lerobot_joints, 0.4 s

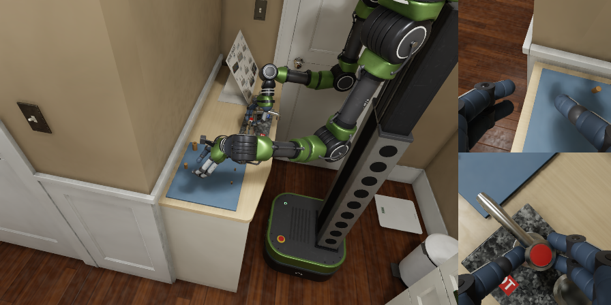R joints -14 -7 105 39 -99 48, 439 -40 126, 38 24 -89, 76 -63 16, 20, tips 0 -16 144, 12 21 147, -12 21 147. L joints 35 3 107 52 -92 62, 558 407 247, 63 13 -77, 20 -98 0, 40, tips 0 29 145, 12 -28 147, -12 -28 146. Torso joints 813. Base. Camera 333 1028 988, 13 -69 -71, -97 -24 5
{"right_j1.pos": -14.2, "right_j2.pos": -7.2, "right_j3.pos": 105.1, "right_j4.pos": 38.7, "right_j5.pos": -98.6, "right_j6.pos": 48.3, "right_grip.pos": 16, "right_thumb_x.pos": 0.0, "right_thumb_y.pos": -16.3, "right_thumb_z.pos": 144.0, "right_index_x.pos": 11.5, "right_index_y.pos": 20.8, "right_index_z.pos": 147.3, "right_middle_x.pos": -11.5, "right_middle_y.pos": 20.8, "right_middle_z.pos": 147.0, "left_j1.pos": 35.2, "left_j2.pos": 3.3, "left_j3.pos": 107.5, "left_j4.pos": 52.0, "left_j5.pos": -91.5, "left_j6.pos": 62.2, "left_grip.pos": 32, "left_thumb_x.pos": 0.0, "left_thumb_y.pos": 29.0, "left_thumb_z.pos": 145.4, "left_index_x.pos": 11.5, "left_index_y.pos": -27.8, "left_index_z.pos": 146.5, "left_middle_x.pos": -11.5, "left_middle_y.pos": -28.3, "left_middle_z.pos": 146.4, "t1.pos": 812.7, "forward.pos": 0.0, "left.pos": 0.0, "turn_left.pos": 0.0}

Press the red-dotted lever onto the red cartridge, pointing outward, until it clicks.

{"right_j1.pos": -14.4, "right_j2.pos": -7.7, "right_j3.pos": 104.0, "right_j4.pos": 38.3, "right_j5.pos": -95.9, "right_j6.pos": 48.5, "right_grip.pos": 4, "right_thumb_x.pos": 0.0, "right_thumb_y.pos": -5.3, "right_thumb_z.pos": 140.0, "right_index_x.pos": 11.5, "right_index_y.pos": 11.8, "right_index_z.pos": 144.3, "right_middle_x.pos": -11.5, "right_middle_y.pos": 11.0, "right_middle_z.pos": 143.7, "left_j1.pos": 35.1, "left_j2.pos": 3.3, "left_j3.pos": 107.3, "left_j4.pos": 51.9, "left_j5.pos": -91.4, "left_j6.pos": 62.1, "left_grip.pos": 32, "left_thumb_x.pos": 0.0, "left_thumb_y.pos": 28.9, "left_thumb_z.pos": 145.4, "left_index_x.pos": 11.5, "left_index_y.pos": -27.9, "left_index_z.pos": 146.4, "left_middle_x.pos": -11.5, "left_middle_y.pos": -28.4, "left_middle_z.pos": 146.4, "t1.pos": 813.0, "forward.pos": 0.0, "left.pos": -0.1, "turn_left.pos": 0.0}
